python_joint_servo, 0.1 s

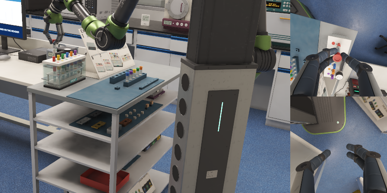R joints 1 -26 85 -1 -99 -1, 151 -223 713, 0 0 -100, 100 0 0, 39, tips 0 -29 145, 12 28 147, -12 28 147. L joints 29 24 98 -16 -85 -159, 558 522 1099, 0 0 -100, 59 81 0, 7, tips 0 12 146, 12 -11 147, -12 -12 147. Torso joints 758. Base. Camera -1176 649 1435, 89 -32 -33, -31 -95 7
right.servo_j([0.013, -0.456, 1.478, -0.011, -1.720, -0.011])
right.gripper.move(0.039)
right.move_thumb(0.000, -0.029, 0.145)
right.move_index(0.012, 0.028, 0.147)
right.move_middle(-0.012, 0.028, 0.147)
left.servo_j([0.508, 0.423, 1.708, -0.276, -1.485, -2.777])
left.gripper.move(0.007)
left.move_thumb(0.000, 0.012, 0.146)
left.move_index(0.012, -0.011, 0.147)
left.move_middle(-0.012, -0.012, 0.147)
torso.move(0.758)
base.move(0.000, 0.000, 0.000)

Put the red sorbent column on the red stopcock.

right.gripper.move(0.040)
right.move_thumb(0.000, -0.029, 0.146)
left.servo_j([0.510, 0.418, 1.698, -0.276, -1.469, -2.774])
left.gripper.move(0.000)
left.move_thumb(0.000, 0.008, 0.144)
left.move_index(0.012, -0.007, 0.145)
left.move_middle(-0.012, -0.009, 0.146)
